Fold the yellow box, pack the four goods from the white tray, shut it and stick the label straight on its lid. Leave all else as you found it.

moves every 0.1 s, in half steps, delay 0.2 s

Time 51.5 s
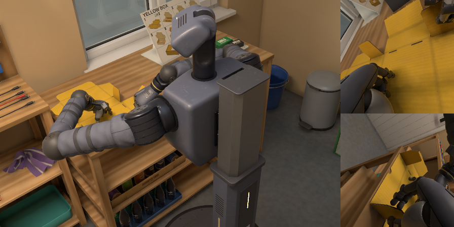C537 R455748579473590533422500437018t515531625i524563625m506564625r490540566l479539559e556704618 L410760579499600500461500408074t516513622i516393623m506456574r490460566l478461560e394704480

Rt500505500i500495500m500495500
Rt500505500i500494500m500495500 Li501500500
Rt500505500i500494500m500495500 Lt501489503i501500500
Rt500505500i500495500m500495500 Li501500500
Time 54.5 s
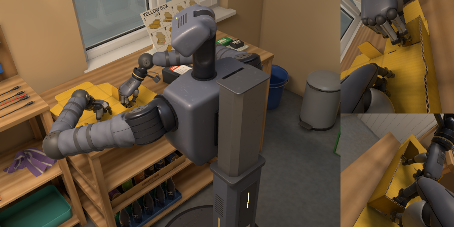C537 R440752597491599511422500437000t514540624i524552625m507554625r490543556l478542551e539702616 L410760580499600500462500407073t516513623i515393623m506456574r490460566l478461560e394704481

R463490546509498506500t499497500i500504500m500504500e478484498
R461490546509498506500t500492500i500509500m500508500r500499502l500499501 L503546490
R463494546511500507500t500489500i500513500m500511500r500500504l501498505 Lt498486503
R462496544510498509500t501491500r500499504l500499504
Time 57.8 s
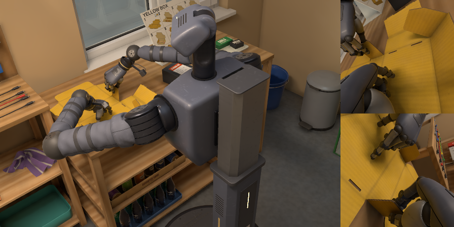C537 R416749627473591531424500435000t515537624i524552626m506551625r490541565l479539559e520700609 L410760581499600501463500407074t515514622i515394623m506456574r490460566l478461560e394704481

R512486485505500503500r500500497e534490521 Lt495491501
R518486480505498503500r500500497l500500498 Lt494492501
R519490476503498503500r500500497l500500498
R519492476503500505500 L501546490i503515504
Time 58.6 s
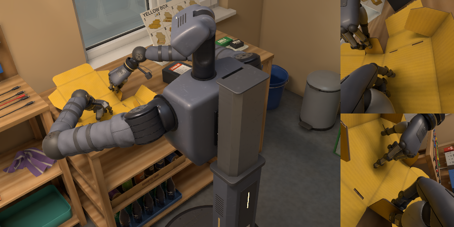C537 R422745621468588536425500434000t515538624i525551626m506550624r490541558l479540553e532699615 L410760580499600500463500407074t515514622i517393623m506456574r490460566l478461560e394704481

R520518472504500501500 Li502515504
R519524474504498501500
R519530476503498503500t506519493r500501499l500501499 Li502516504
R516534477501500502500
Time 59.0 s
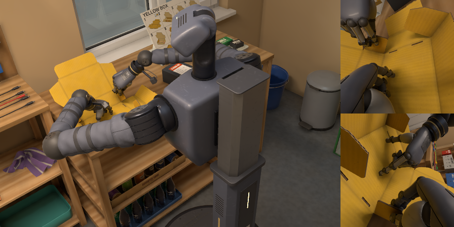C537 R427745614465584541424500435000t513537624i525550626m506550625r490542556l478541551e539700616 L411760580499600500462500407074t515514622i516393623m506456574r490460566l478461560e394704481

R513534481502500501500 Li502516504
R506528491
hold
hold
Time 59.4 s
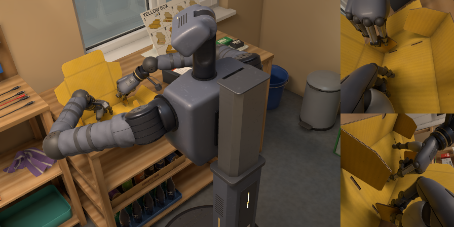C537 R430748609462582543425499434000t513537624i525550626m506550624r490543555l478542551e544704616 L411760580499600500462500407074t514513622i516393623m506456574r490460566l478461560e394704481

hold
R497514503t507519493 Lt496494500
hold
Rt507522491i496489495 Lt495493500
R498516501t508533484i494483492m499488494r500500501l501499501 L496538493t498494501
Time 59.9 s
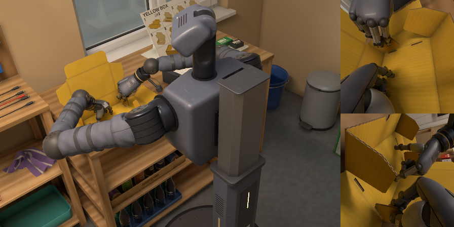C537 R431749608461581543425499434000t514537624i525550626m506550624r490543555l478542551e544704616 L411760580499600500462500407074t514514622i515393623m506456574r490460566l478461560e394704481

R499520502499502498500t509538479i493480490m499486492 L497528495t496493501
R501522502m499485492e500500500 L497518497491502502500t502495502
R503522503497502495500i494479489 L499508498491500502500t503496501
R503524503497504495500 L498494499t500496501
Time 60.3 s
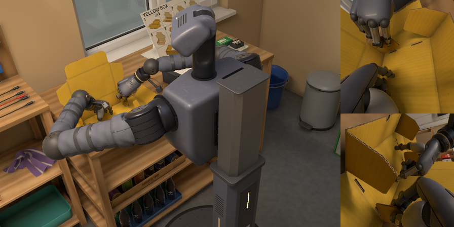C537 R431750608461581543425499434000t513538624i524550626m504550624r490543556l478541551e544704616 L411760580499600501462501408073t513513621i515393623m506456574r490460566l478461560e394704481

R503524503 L498478499t499499501i501513503
R503522505 L499448502t502503501
R500520506 L499418504t501504501i498492499e488458505
L499406502t499502499i498487497e487450503
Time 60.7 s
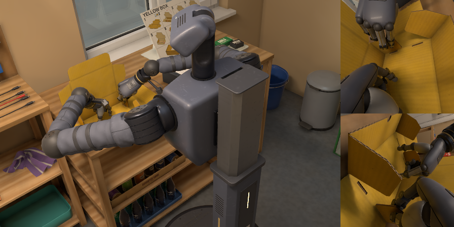C537 R432751607463582543423499436000t514539624i523550626m507550624r490543556l478541551e545704616 L411757580499600498462498408062t514508623i518407627m506456574r490460566l478461560e393703481

L498408499t499501500i498489497
L490426489506508500500t500501500
L484446475515516500500
L478464465519522499500
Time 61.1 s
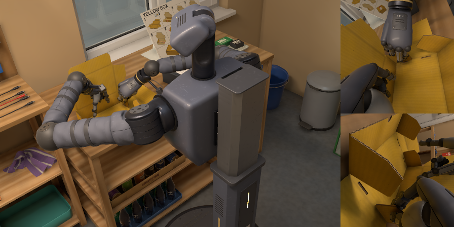C537 R432751607463582543423499436000t514539624i523550626m507550625r490543556l478541551e545704616 L411737580498600497462497408069t515512623i516398625m506456574r490460566l478461560e391694482

R502518509499502496500 L475474460523526498500
R502518509 L474478458525528498500
Rt510537479m497484491r500501499l500501499 L474478458525528500500
L482486473516518500500
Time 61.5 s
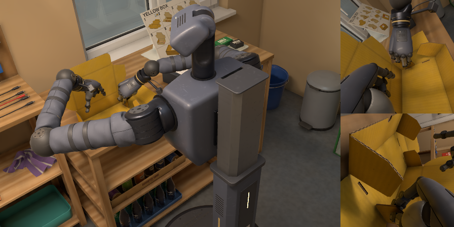C537 R432751607463582543423499436000t514539624i523550626m507550625r490543556l478541551e545704616 L407728573499599512448510415072t515512623i515395624m506456574r490460566l478461560e390692471

L492498492
hold
hold
hold
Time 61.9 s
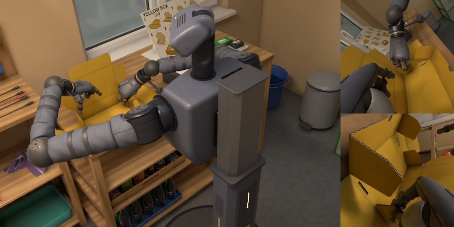C537 R432751607463582544423499436000t514539624i523550626m507550625r490543556l478542551e545704616 L403724567502597525437520425072t515512623i515395624m506456574r490460566l478461560e390693462

hold
R498518506 L498504501
L495504503
L495504503
hold
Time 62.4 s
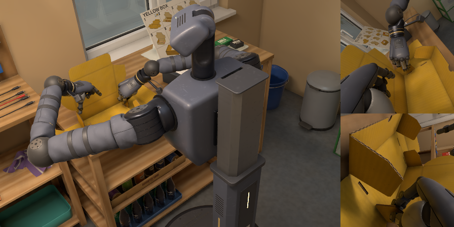C537 R432751607463582544423499436000t514539624i523551626m507550625r490543556l478542551e545704616 L403724567502597524437520425072t515512623i515395624m506456574r490460566l478461560e390693462

hold
hold
Lt509495502i501496498m500500503
Lt538472501i503489495m499497521r500503508l501500503
Lt557442486i507473484m497462548r497485541l499497522
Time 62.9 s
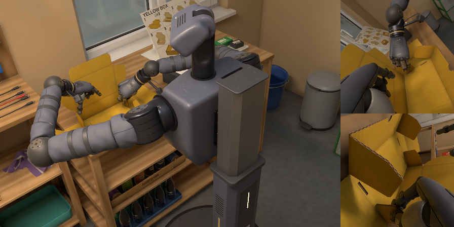C537 R432751607463582544423499436000t514539624i523551626m507550625r490543556l478542551e544704616 L403724567502597524437520425072t515512623i515394624m506456574r490460566l478461560e390693462

Lt546419466i510464475m498409535r493437552l490470542
Lt506416454i508471476m499402504r493403524l482428528
Lt481441465i505486487r496420492l483426502
Lm501479486l489454485
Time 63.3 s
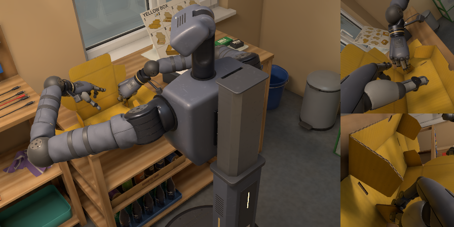C537 R432751607463582544423499436000t514539624i523551626m507550625r490543556l478542551e544704616 L403724567502597524437520425048t580440601i524365606m503390626r485420621l475444597e390693462

Lt489492496i501498497m501491491r500489491l498482487
Lt495497499r499492492l500493494
L498514493510506503500i500500499
Rt511537479 L497532481523514506500m500499499l500499499
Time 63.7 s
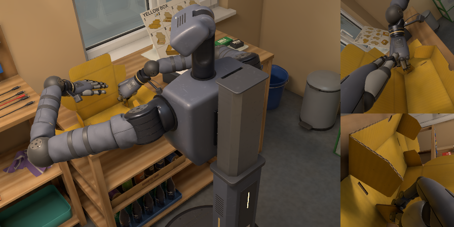C537 R432751607463582544423499436000t514539624i523551626m507550625r490543556l478542551e544704616 L403724567502597524437520425030t557397575i527357597m504349604r483360603l460379587e390693462

L495542472529518508500l500500499
L494542469531518508500t501500500l500499499
L493542471531518506500l500500499
L495542472531518506500
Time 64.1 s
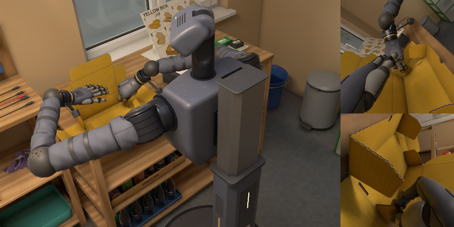C537 R432751608463582544423500436000t515539624i523550626m507550625r490543556l478542551e544704616 L402730563501592540429529436029t556396574i527357597m505346602r482355598l460377585e392697455

R502516507 L495542472531518508500t501500500
L495542472530518510500t499500500
L493544473530518510500e516522477
L491544479529518508500t499500500
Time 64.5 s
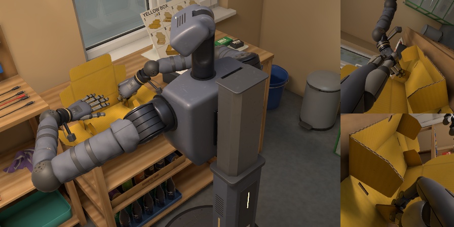C537 R432751608463582544423499436000t515539624i523550626m507550625r490543556l478542551e544704616 L401739557503579561420538454030t558397574i527357597m505347602r482355598l460377585e396702445

L487542495521514506500l500500501
L482542512512508503500t498499500
L477536525501502498500t499499500
L476530529489500493500
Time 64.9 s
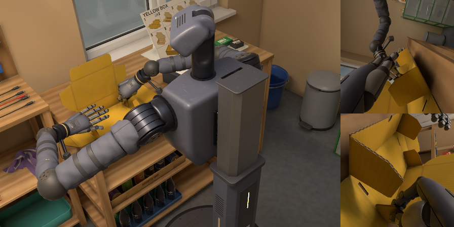C537 R432751608463582544423500436000t515539624i523550626m507550625r490543556l478542551e545704616 L399747554507567574414541471030t557397574i527357597m505347602r482355598l460377585e400708442

L479524525481500487500t501500500
L482520520476500479500
L484522521473500478500t501501501
L486524521471500478500
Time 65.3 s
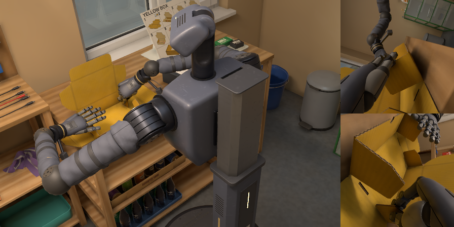C537 R432751608463582544423500436000t515539624i523550626m507550625r490543556l478542551e545704616 L395753559513572568417546468029t556395573i527357597m505347602r482355598l460377585e399713451

L485528519469500477500t501502502e491496558
L488532515469498477500t501502503
L488534513471498478500
L491538512471500478500t502503504
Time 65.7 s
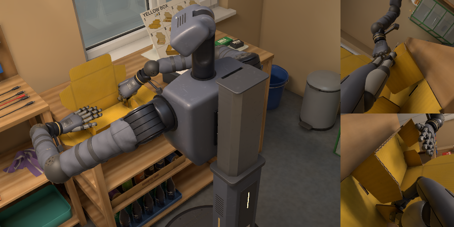C537 R432751608463582544423499436000t515539624i523550626m507550625r490543556l478542551e544704616 L393757562527581551426552458028t554395572i527357597m505347602r482355598l460377585e397714463

L496536509474500481500
L501532504481500487500
R501516504 L502528501487500493500t504504504
L505526497489500495500t505505504
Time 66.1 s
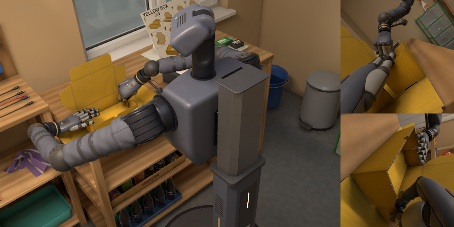C537 R432751608463582544423499436000t515539624i523550626m507550625r490543556l478542551e545704616 L392762564542584535435554447028t553394573i527357597m505347602r482355598l460377585e398714476

L507526496490500497500t505505505
L507530496492500498500l500499499
L505530497494500498500t503504505
Lt504505505l499501500
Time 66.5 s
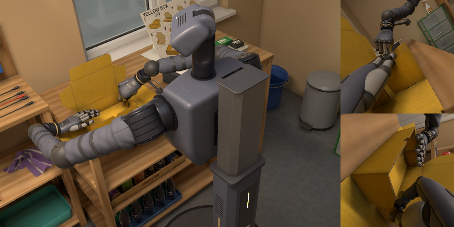C537 R432751608463582544423500436000t515539624i523550626m507550625r490543556l478542551e544704616 L393763564546584529438554443028t553395573i527357597m505347602r482355598l460376584e398715480

Lt505505505l499502502
Lt504505505l499502503
Rt510534483i495482491m498486492 L504528499495502503500l499502502
Rt505516494i498491497m499493497 Lt504505506l499504504
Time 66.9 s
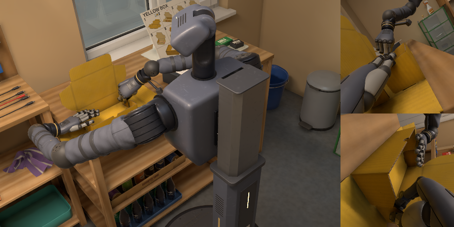C537 R432751608463582544423499436000t515539624i523550626m507550625r490543556l478542551e544704616 L393763563548583529439555442028t554395573i527357597m505347602r482355598l460375582e398715480

R500514506t500499500i499500500m501500500 L505530497l499504504
R500490506492506498500t500498500i500502500m501502500 Ll499503503
R500458506484514498500t500498500i500504500m500503500 Lt506506505l499503503
R500438506477520500500t501498499i500504499m500504499
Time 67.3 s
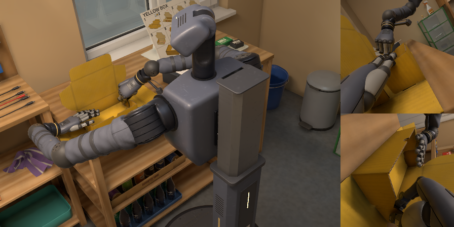C537 R432751608464583543423499436000t514536624i523550626m507551625r490543556l478542551e544704616 L393763563548583528439554442029t554395574i527357597m505347602r482355598l460377584e398715481

R506444508475520502500t501492500i501515500m500510500r500499502l500499501 Lt505506506
R515468514475522502500t501484500i500517499m500518500r500498506l501498505 L503530495t506506506l499502503
R524490519475524502500t500482501i500522500m499520501r500498504l500498504
R528500520473524501500t500490500r500497504l501498505
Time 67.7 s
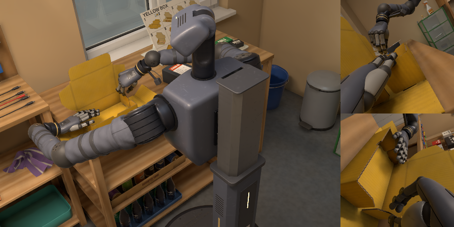C537 R434740609468589534415489449015t515530624i523559625m507560625r490543557l478541551e546701618 L393763564548583528439554443029t555396574i527357597m505347602r482355598l460378585e398715481

R529502522473524501500r500498504l500499504 Lt504505506
R532504521473524501500l501500504 Ll500502502
R532504521473524501500r500500502l500500502 Lt504505505
R531504523473524501500r500500502 Lt505505504l500502502
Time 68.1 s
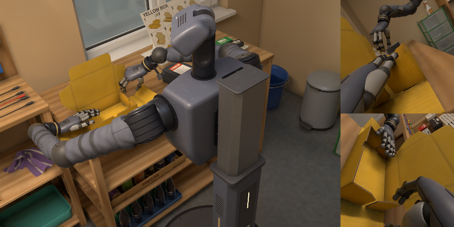C537 R440739612471593522408480466044t515517624i523577625m506576625r490539562l479539557e554703618 L393762564548583528439554443030t556396574i527357597m505347602r482355598l460378585e398715481

R531502523473524501500 Lt505505505l500502503
R532504521473524501500r500501501 Lt505506506
R532502521475524502500
R532504521473524501500 Ll499502503
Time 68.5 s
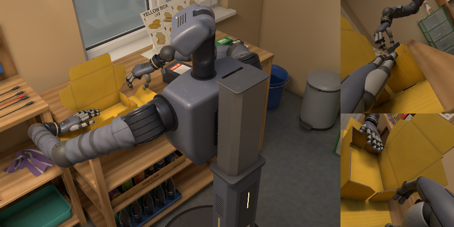C537 R449739616473596506404473491045t515517624i523577625m506577625r490539565l478539559e563705617 L393763564547583528439554443029t556396574i527357597m505347602r482355598l460377585e398715481

R529504522473524501500e538496496
R529506522473524501500e538496496
R527506522473524501500e539498494 Ll499505505
R525506521473524501500 Ll499505506
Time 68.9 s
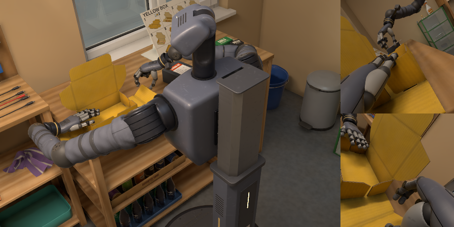C537 R456740619471595494405472512045t515517624i523577625m506577625r490540566l478539559e572705616 L393762564547583529438554443030t556396575i527357597m505347602r482355598l460376584e398714481

R524508521473524501500 Ll499504504
R522510520475524502500 Lt505505504l499502502
R518510519475524502500 Ll500506506
R518510519473524501500 L502536492l499503502
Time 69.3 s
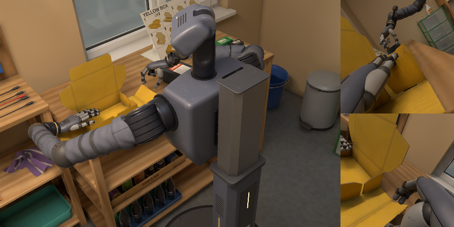C537 R463741623466592478410476537045t515517624i523577625m506577625r490540566l478539559e579705615 L393762564547583529438555443030t556397576i527357597m505347602r482355598l460377585e398714481

R515512521473524501500
R515512521473524501500 Lt504503503l498501500
R516512519473524501500
R509508515481518501500 Lt503503502
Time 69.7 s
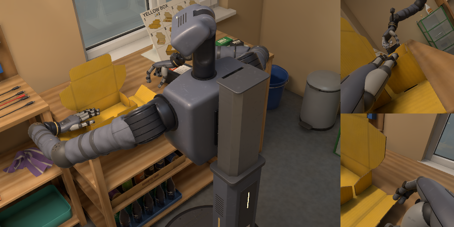C537 R467742627459585467420484557045t515517624i523577625m506577625r490540566l478539559e584705613 L393762564546584530438554444031t556397576i527357597m505347602r482355598l460378586e398714480

Lt503504503l499502500
R497504503 Lt504504503l499502500
Lt506504503l499502500
Lt507504502l500505503
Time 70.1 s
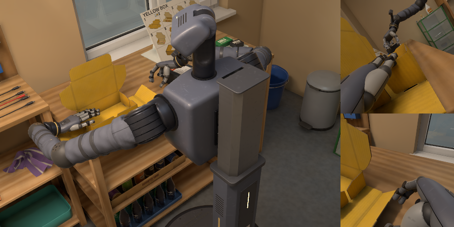C537 R469743629455581462426489567045t515517624i523577625m506577625r490540566l478539559e587706612 L393762564546584530438554444030t555397575i527357597m505347602r482355598l460377585e398714480

R496502501 Lt505504503l499501499
R496502499 Lt503504503l499501499
R497502495 Lt503504505l499500498
Lt506505505l499501500
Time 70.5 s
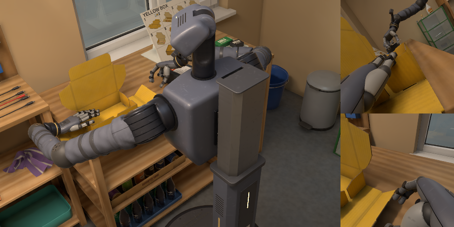C537 R469743629455581462426490566045t515517624i523577625m506577625r490540566l478539559e587706612 L393763564547584528439554443029t555395573i527357597m505347602r482355598l460378584e398715481

R498502499 Lt506506505
Lt504505506l500500501
hold
Lt503505507l501501502
R496520499499504498500 Lt502505506
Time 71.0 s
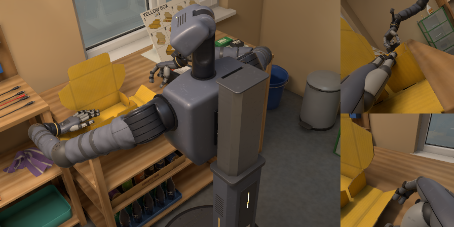C537 R470743628455581463426490566045t515517624i523577625m506577625r490540566l478539559e587706611 L393763564548583527439554442029t556395572i527357597m505347602r482355598l459377582e398715481

R495548497498508491500 Lt503506506l501501503
R492562492498508491500 Lt503506507l501501503
R490556491495508497500 L503528497t503506507
R485542488488506507500 Lt504506507
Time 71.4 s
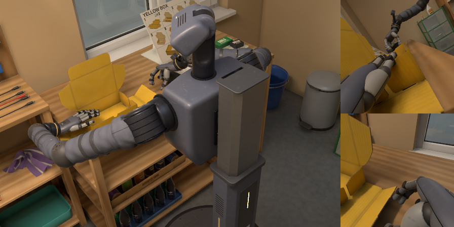C537 R469748627456582463428492569045t515517624i523577625m506577625r490540566l478539559e586707611 L393763564548583528439554442029t555395573i527357597m505347602r482355598l460376582e398715481

R479524486483502518500 Lt503505506l500502503
R470514480482500520500 Ll500502503
R464508472488500513500 Lt504506505l499503504
R464500472498496508500i501500500e479512501 Lt504505505l499504505
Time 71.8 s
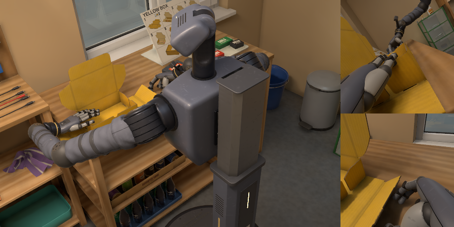C537 R467756625452578460430495572045t515517624i523577625m506577625r490540566l478539559e585713609 L393763564548583528439554442030t555396574i527357597m505347602r482355598l461376583e398715481

R469492477506490508500e482502506 Lt503505505
R479486486514482510500 Lt502504505
R486480492517476513500
R489480495519474515500 Lt500503505
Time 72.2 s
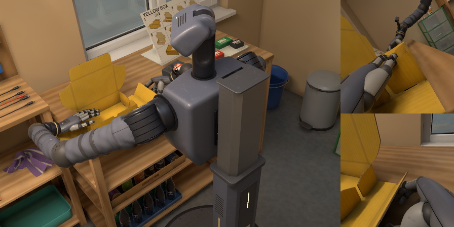C537 R460756619446571454429491570045t515517624i523577625m506577625r490540566l478539559e581716609 L393762564547583528439554443030t555397575i527357597m505347602r482355598l461376584e398715481

R487482495519474515500 Ll498503503
R487484495519474515500 Lt497502505
R486486492521472516500 Lt497502505l499503503
R486488492521472516500 Lt497502505
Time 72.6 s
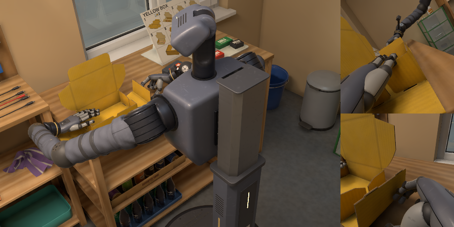C537 R458752618446571455420473553045t515517624i523577625m506577625r490540566l478539559e580715609 L393762564547583529438554443030t554397575i527357597m505347602r482355598l460377585e398715481

R486488492521472516500
R484488492519472515500 Lt497502505l500502502
R484490492519474513500 Ll501502502
R484492492521474514500 Lt497502504
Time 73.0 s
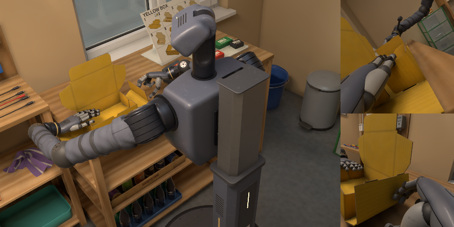C537 R456748616447572456415456531045t515517624i523576625m506577625r490540566l478539559e576722606 L393762564547583529438554443029t551396575i527357597m505347602r482355598l459378586e398715480

R482492491521472514500i501502500 Lt497502504l501502502
R480492491520472511500i501502501 Ll500502503
R478492488520474511500
R476494488519474513500 Ll500501502
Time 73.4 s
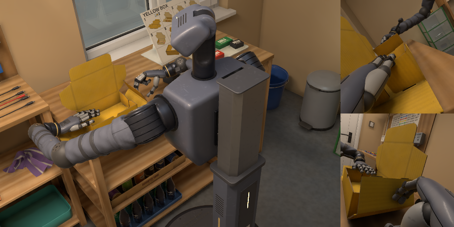C537 R453745614448573457417444506045t515517624i524576625m506577625r490540566l478539559e569726605 L393763563547583528438554443028t550395574i527357597m505347602r482355598l460379586e398715481

R474496487519472513500e456496503 Ll500502502
R473498487519472513500i501501500 Ll500501501
R471498484519472513500
R468500481520474511500 Ll499502502
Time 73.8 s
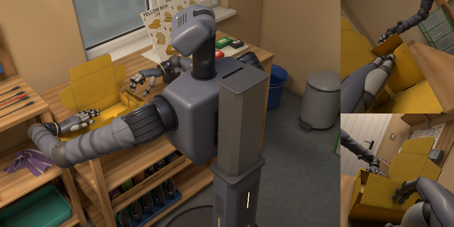C537 R449743612449574457423438484045t515517624i524577626m506577625r490540566l478539559e560726605 L393762564547583529438554443028t550395574i527357597m505347602r482355598l460377585e398715480

R462502478520474509500i500501499 Lt498502505
R463504476515480506500i499500499
R465506476510488503500
R468508479506494500500i499499500m500502500 Lt498502504
